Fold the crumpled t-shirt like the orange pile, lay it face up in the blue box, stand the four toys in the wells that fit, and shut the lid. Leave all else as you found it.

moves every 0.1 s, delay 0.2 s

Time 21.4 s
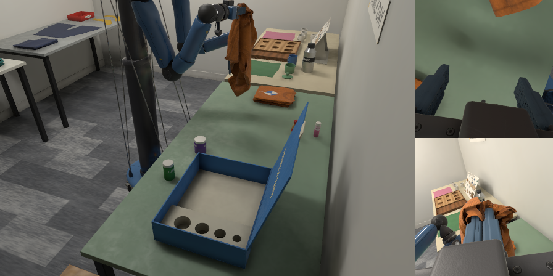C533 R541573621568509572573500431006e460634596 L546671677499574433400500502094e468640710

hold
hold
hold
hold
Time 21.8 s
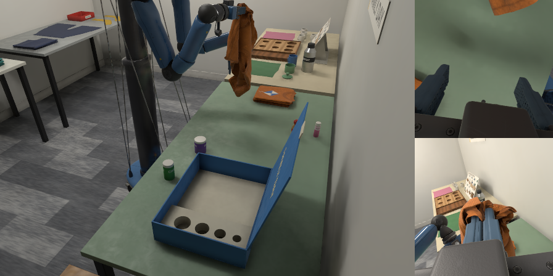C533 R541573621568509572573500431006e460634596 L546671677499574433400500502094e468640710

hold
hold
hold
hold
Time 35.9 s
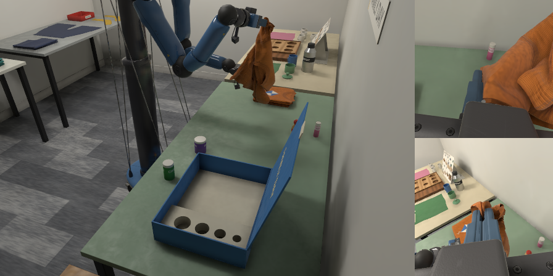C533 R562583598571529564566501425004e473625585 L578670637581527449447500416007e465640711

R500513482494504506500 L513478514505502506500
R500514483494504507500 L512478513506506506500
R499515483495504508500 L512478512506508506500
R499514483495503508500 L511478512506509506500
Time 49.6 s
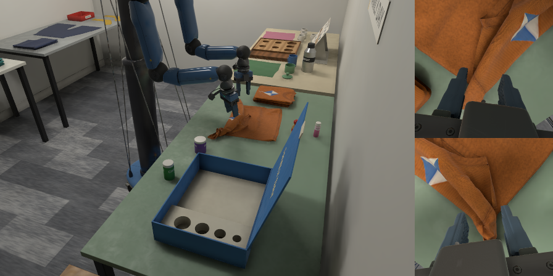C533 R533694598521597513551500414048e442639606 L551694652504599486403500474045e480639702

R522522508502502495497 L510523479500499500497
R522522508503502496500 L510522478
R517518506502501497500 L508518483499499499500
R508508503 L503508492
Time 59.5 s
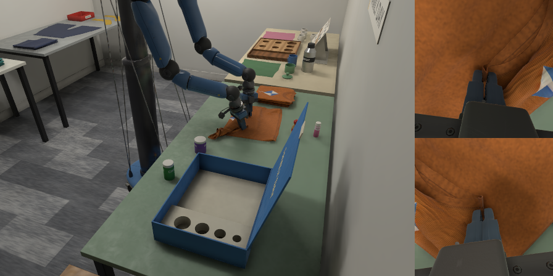C533 R547718603530594516548500412003e455636605 L558719638504599485404500471008e494634690

hold
hold
hold
R500500500500500500495 L500500500500500500495
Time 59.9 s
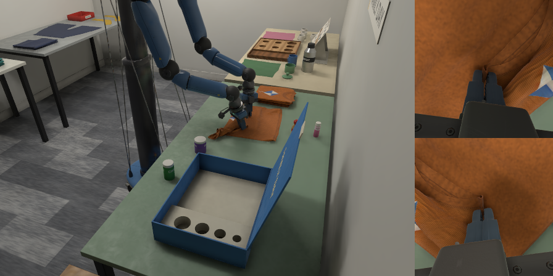C533 R547717603530594516548500412003e455637605 L558719638504599485404500471007e494634690

hold
hold
hold
hold
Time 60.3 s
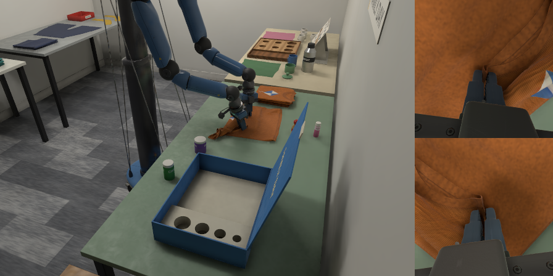C533 R547718603530594516548500412009e455637605 L558719638504599485404500471007e494634690

hold
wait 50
R498493501 L498494500499500499500
R497487501 L497487501498500499500
R496485502 L495484502497500499500
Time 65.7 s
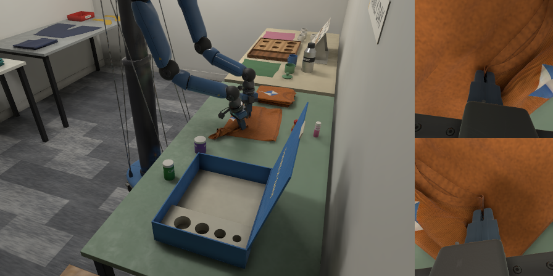C533 R547718603530594517548500412003e455636605 L558719638504599485404500471002e494634690

R495485502 L496484501497500499500
R495485502 L496485501497500499500
R497486502 L496486501497500499500
R498491501 L497492500
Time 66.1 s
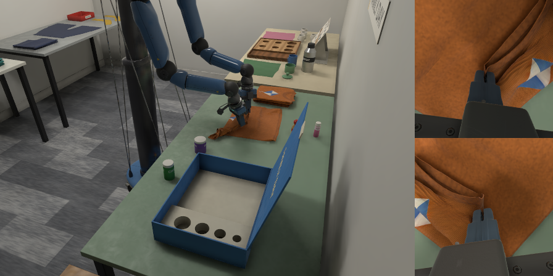C533 R545711604530594516548500412002e451638605 L556712638506598481404500471002e490636694

hold
L500500500
hold
hold
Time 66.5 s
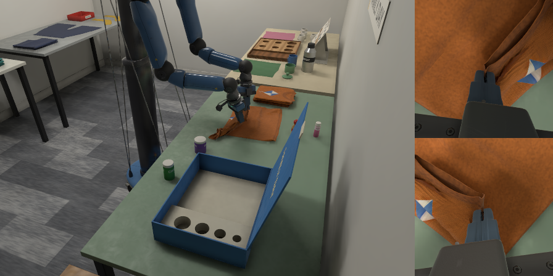C533 R544707604530594516548500412002e449638606 L555708638507597479404500471002e487637696

hold
R494484503500498500500 L495483504499501500500
R487468505500496500500 L489467507498503500500
R483465506500496500500 L486464508497504499500
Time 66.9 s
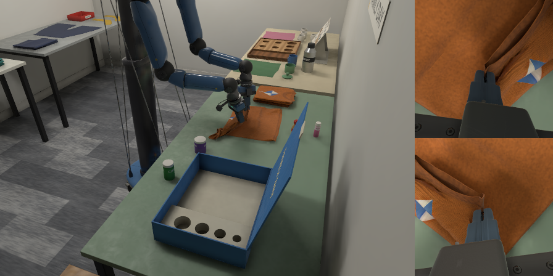C533 R544707604530594517549500413002e449638606 L555708638506597479404500472002e487637696

R482469507500496500500 L484468508497503499500
R482475508500495500500 L483473509497503500500
R482480507500495500500 L483479509497504500500
R481486507500496500500 L483485508497504500500
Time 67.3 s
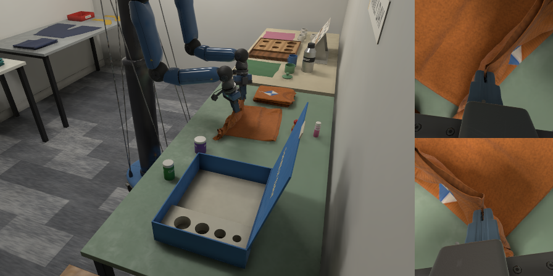C533 R537692607529594518554500416002e442639607 L549693642507596474403500476002e480639701

R480491508500495500500 L482491508498504500500
R479497509500494501500 L479497509499505499500
R477502509500493501500 L476501510500507500500
R475505510499492501500 L474505511500508500500
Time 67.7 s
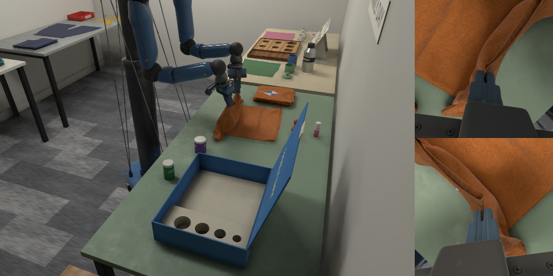C533 R528687610528594520560500420002e434640608 L541687646505595470402500483002e472640707

R474507511499492501500 L474507512500508500500
R473509511500492501500 L473509512500508500500
R473510511500492501500 L473510511500508500500
R474511510499492501500 L474511510500508500500
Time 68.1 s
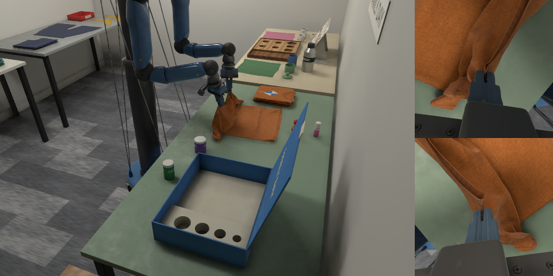C533 R517689615524595522569500428002e425640609 L529689651502595469400500494002e463640713

R476512510499493501500 L475512510500507501500
R478513509500496501500 L476513509500504501500
R479513508 L478513509
R480515508 L480514509
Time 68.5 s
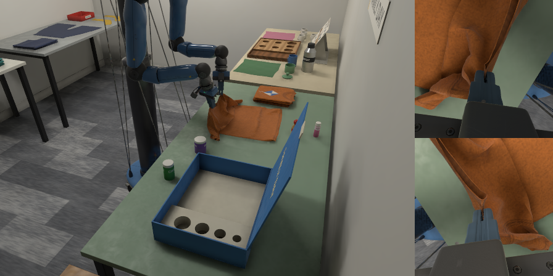C533 R507694619520595524576500436002e415639610 L519694655498595469400500505002e455639719

R481517507 L480516508
R481518507 L481519507
R482519507 L482520507
R483522507 L482521507
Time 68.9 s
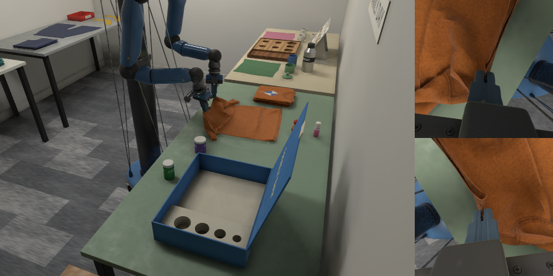C533 R497702623519595524577501436002e407637609 L508701659498595470400499506002e448637725

R483523507 L483523507
R484524506 L484524507
R486523505 L485523506
R492514503 L491514504
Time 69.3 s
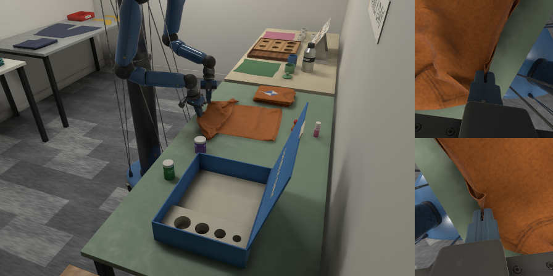C533 R489711626519595524577501436002e401636607 L501712662498595470400499506002e444635730

hold
hold
hold
hold
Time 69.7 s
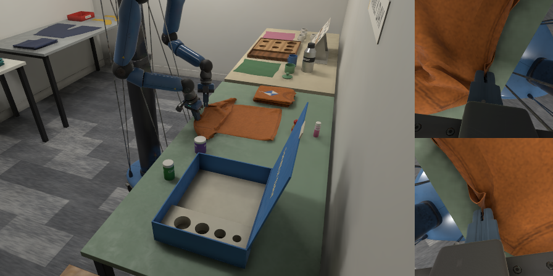C533 R486717627520595524577500436002e399635606 L497717663498595469400499505002e443634732

R500500500499500500528 L500500500500500499527
hold
hold
hold
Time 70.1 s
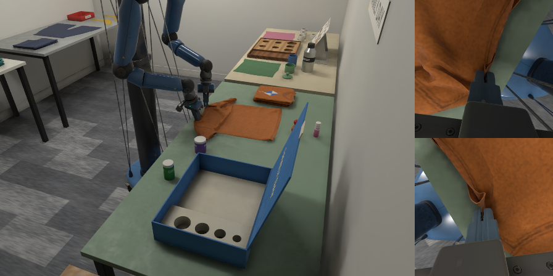C533 R486717627520595524577500436002e399635606 L498717663499595469400500505002e443634732

hold
hold
R500499500500500500507 L500499500500500500508
R499493499 L501493501
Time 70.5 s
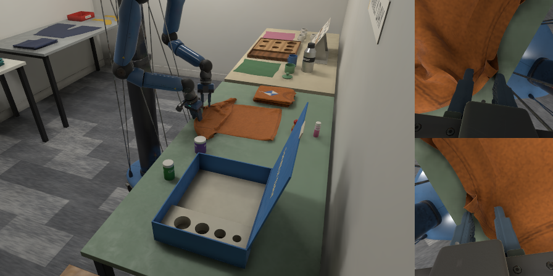C533 R486717627520595524577500436030e399635606 L498717663499595469400500506029e443634732

R498485497500500500507 L501486503500500500507
R497479494 L502479506
R497476492 L503476508
R497478490498500501500 L505478510503499500500
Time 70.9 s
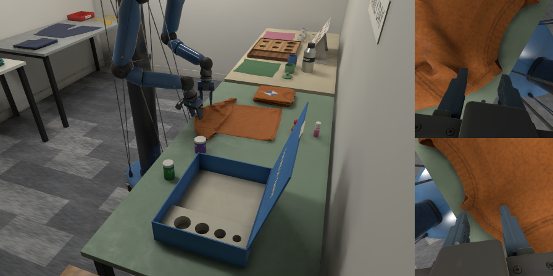C533 R486713626520595524577500436045e398635606 L498714664499595469400500505044e442633733

R496483488496501504503 L507482511506497500503
R496486486495501505500 L511486512507496501500
R498487484495501505500 L516487514507496501500
R498488481494501505500 L521488515507496500500
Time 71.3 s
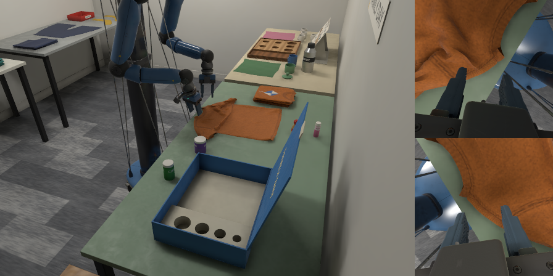C533 R484703621516597520577500436048e395634608 L500703669499597475400500503047e439632732

R497489478494501505500 L523490517508496500500
R496491477494501505500 L525491518508496500500
R496493476494501505503 L526493519507497500503
R498496483 L518496513505498500500
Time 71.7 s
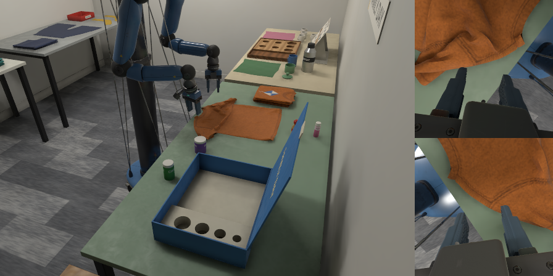C533 R483698612509599511576500435048e397634610 L510698676500599486400499496047e441634726

L507498505
hold
R499500500
hold
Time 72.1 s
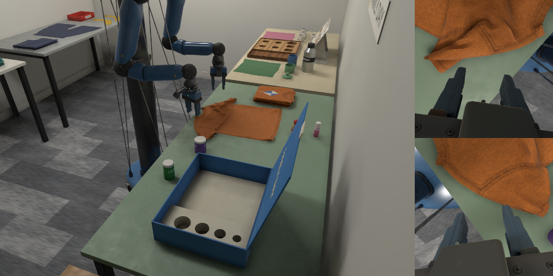C533 R482697606506600507575500434051e399635613 L516697681500600491400499494050e444636721

hold
hold
hold
hold
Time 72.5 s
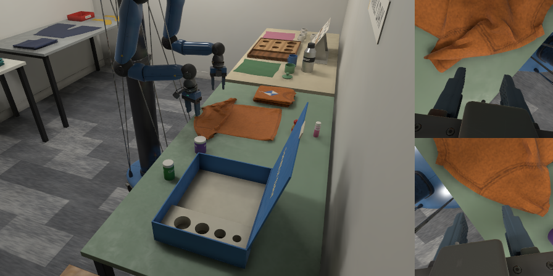C533 R482697606506600507575500434051e399635613 L516696681500600491400500494050e444636721

L500500499
hold
hold
R501505502499494500497 L498506497501507499497
R503511504498488501494 L496511494502514499496
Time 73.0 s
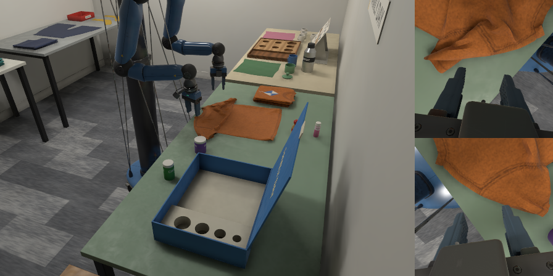C533 R482697606506600507575500434051e399635613 L516697680500600491400500494050e445636721

R503512504498487501500 L496512494502516500500
R503512504498487501491 L496512494501516500497
R503512503498486501500 L496512494501516499500
R502512503498486500500 L496512495502516499500
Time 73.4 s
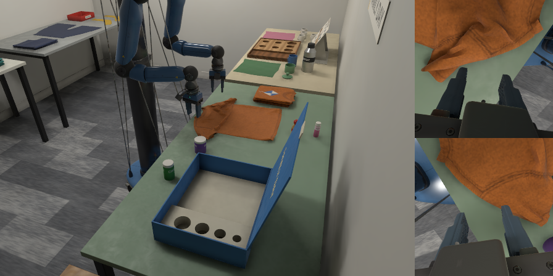C533 R483700608504600505584500445044e401636611 L515700678500600494401500511046e446637722

R501511503499487500500 L497512496502516499500
R501511503499487501495 L497512496502516500497
R502511503498487501500 L498511497502516500500
R502512502498487501497 L498511497501516499497
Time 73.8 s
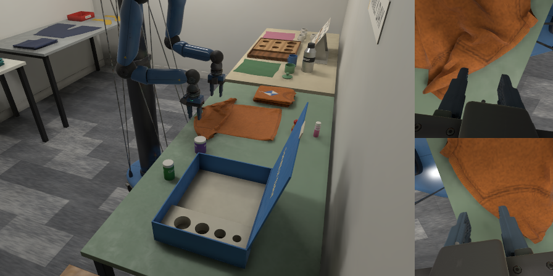C533 R484706609502600503593499464042e403636610 L513706676500600496406501535044e448637723

R501512501498487500500 L498511497501516499500
R500511501499487500500 L499512498502515500500
R500512502499492500500 L499512499501509500500
R501513502 L499513499
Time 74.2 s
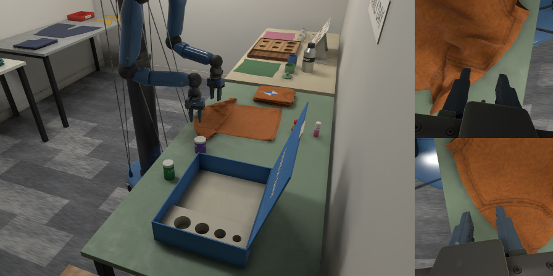C533 R484711610500600501598500481034e405637608 L512711675500600499416500555038e450637723

R501513501500500500500 L499513499
R500512501 L500512498
R500510501 L500510499
R500507501 L500507499
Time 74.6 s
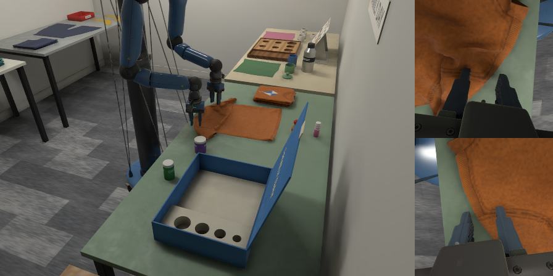C533 R485717611500600500600500491034e407637608 L512717674500600500423500564038e452638722

hold
hold
hold
R500502500500500501490 L499503501501500501490
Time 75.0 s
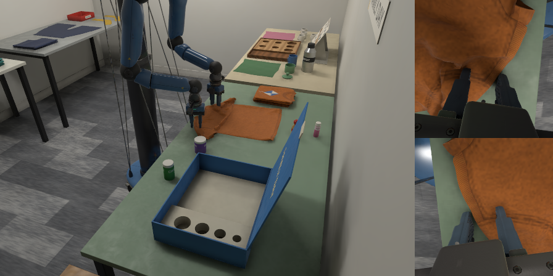C533 R485720611501600500600499491034e408638608 L512720674500600500423501564037e452638722

L499503501501500501490
L499503501501500501490
hold
hold
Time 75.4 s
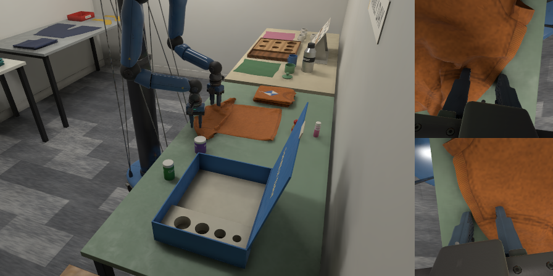C533 R485720611500600500600500491033e408638608 L512720674501600500423501564037e452638722

R499502500500500501497 L499503501501500501497
hold
hold
hold
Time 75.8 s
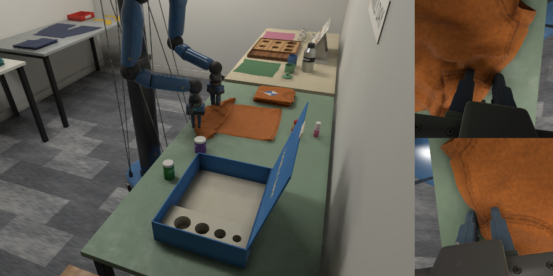C533 R485720611501600500600499491021e408638608 L512720673501600500423501564028e453638722

hold
R499502500501500501490 L498503502500499501490
L498503502500499501490
L498503502501500501497
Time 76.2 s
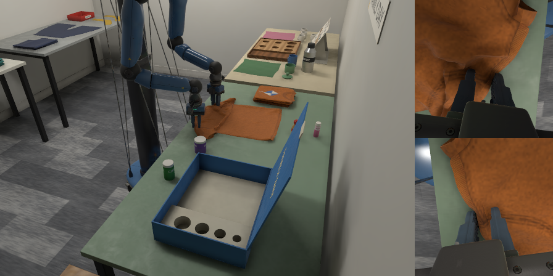C533 R485720611501600500600499491021e408638608 L512720673501600500423501564025e453638722

hold
R498502500500500500494 L499503501501500501493
R498502500500500500494 L499503501501500501493
hold
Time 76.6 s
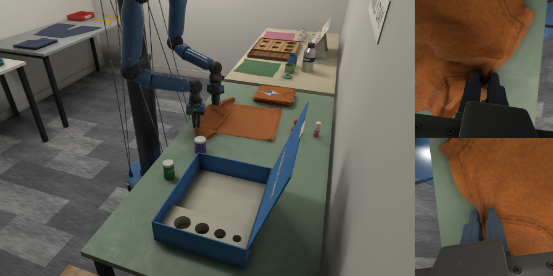C533 R485720611500600500600500491012e408638608 L512720674501600499423501564013e452638722

hold
hold
R499502500500500501490 L498504502500500501490
hold
L498503502
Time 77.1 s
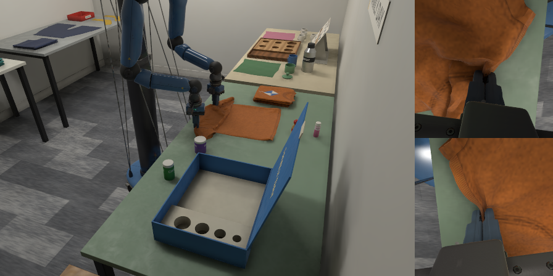C533 R485720611501600500600499491005e408638608 L512720673500600500423501564006e453638722

hold
hold
R506487497499502498500 L504488501500498498500
R512472494498503495500 L510473500499496495500
R516466494498503494500 L514467498498495494500
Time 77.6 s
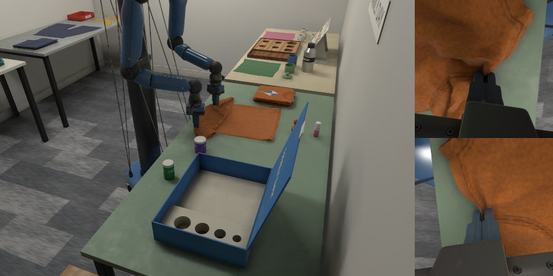C533 R485719611501600500600499491004e408638608 L512719674501600499423501564004e452638722

R516467494497504494500 L515468498497495494500
R518469493498503494500 L516469497497496494500
R519471493499502494500 L518471496497498495500
R520472492499502494500 L520473494496498495500
